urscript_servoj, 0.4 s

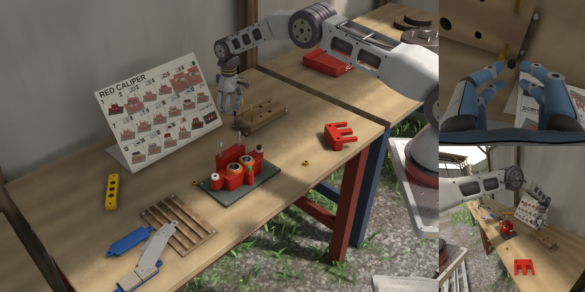R joints 39 74 48 0 58 -107, 789 -475 891, 0 0 -100, 38 93 0, 25, tips 18 -21 146, 18 21 146, -18 21 146, -18 -20 146. Torso joints 548. Base. Camera 626 873 1752, 12 -78 -61, -99 -12 -5
servoj([0.6754, 1.2932, 0.8308, 0.0040, 1.0164, -1.8605])
rq_move(204)
set_thumb([0.018, -0.021, 0.146])
set_index([0.018, 0.021, 0.146])
set_middle([-0.018, 0.021, 0.146])
set_ring([-0.018, -0.020, 0.146])
set_torso([0.548])
set_base([0.000, 0.000, 0.0000])

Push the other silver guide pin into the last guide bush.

servoj([0.6752, 1.3127, 0.8204, 0.0041, 1.0055, -1.8660])
set_base([0.000, 0.000, 0.0001])
